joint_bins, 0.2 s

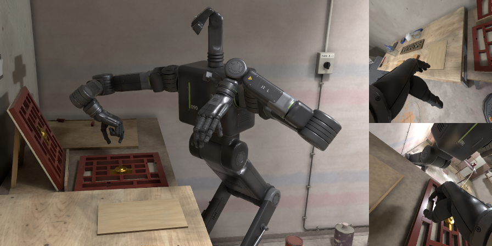R joints 76 61 -73 105 123 -99 -94, 328 -250 935, -6 3 -100, -78 63 7, 16, tips 15 25 124, 15 69 126, 7 44 70, -10 41 63, -22 40 56. L joints 76 69 -38 142 80 -104 63, 339 255 1081, 0 0 -100, -100 0 0, 96, tips 15 12 123, 21 -106 124, 4 -106 125, -13 -107 122, -28 -104 102. Torso joints 276. Base. Camera 1240 1021 1497, -69 -66 -30, -70 72 2

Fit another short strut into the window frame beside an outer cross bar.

134 158 128 159 139 124 139 43 128 128 128 128 128 128 128 128 128 128 128 129 128 127 129 129 128 128 128 128 128 128 255 128 128 128 128 128 128 128 128 128 128 128 128 128 128 128 127 128 128 128
